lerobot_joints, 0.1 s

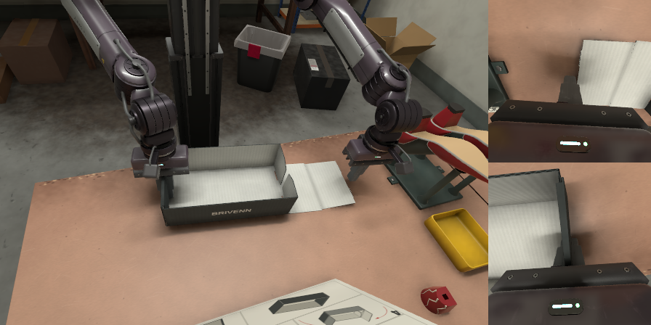R joints -18 12 -26 89 6 -59 30, 329 -145 20, 18 -2 -98, -12 -99 0, 6. L joints -5 5 15 76 -21 -72 -2, 390 328 31, 0 0 -100, -12 -99 1, 0. Torso joints 945. Base. Camera 685 -122 559, -58 26 -77, 29 95 11
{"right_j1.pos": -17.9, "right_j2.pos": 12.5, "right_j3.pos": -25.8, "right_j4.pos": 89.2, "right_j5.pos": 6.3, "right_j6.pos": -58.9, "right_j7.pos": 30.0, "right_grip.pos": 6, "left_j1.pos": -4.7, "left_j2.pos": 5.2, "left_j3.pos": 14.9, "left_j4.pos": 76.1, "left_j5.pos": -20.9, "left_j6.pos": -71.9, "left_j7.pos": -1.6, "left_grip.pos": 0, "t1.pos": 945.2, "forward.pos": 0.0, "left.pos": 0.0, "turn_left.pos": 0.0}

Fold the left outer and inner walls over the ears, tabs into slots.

{"right_j1.pos": -17.8, "right_j2.pos": 12.9, "right_j3.pos": -26.8, "right_j4.pos": 87.9, "right_j5.pos": 7.3, "right_j6.pos": -56.5, "right_j7.pos": 30.1, "right_grip.pos": 0, "left_j1.pos": -3.9, "left_j2.pos": 6.9, "left_j3.pos": 12.0, "left_j4.pos": 72.5, "left_j5.pos": -20.3, "left_j6.pos": -68.8, "left_j7.pos": 0.3, "left_grip.pos": 0, "t1.pos": 944.7, "forward.pos": 0.1, "left.pos": 0.0, "turn_left.pos": 0.0}
